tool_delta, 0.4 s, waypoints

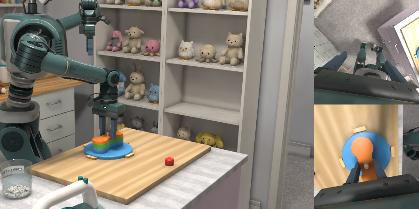R -160 503 1549, -1 100 0, -85 -1 52, 38. L -297 269 2047, 0 100 0, 19 0 -98, 110. Base. Camera 585, 1 24 97, 100 -3 0

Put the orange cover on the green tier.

R500500501500499501515 L500500500
